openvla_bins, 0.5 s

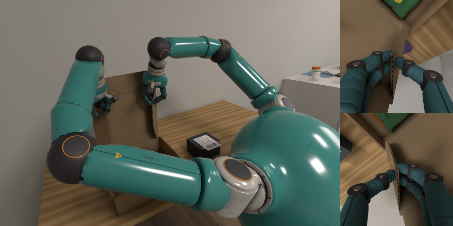R -69 -50 787, -14 66 74, -98 -20 -1, 0, tips 0 -8 144, 12 7 146, -12 7 146. L -255 4 710, -14 67 73, -46 61 -65, 0, tips 0 6 145, 12 -10 146, -12 -8 146. Base. Camera 1362, -9 -92 -39

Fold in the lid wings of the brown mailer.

134 130 127 129 115 110 0 128 127 128 128 127 128 128 127 127 126 131 122 121 144 141 0 128 128 128 128 128 128 128 128 128 128 128 128
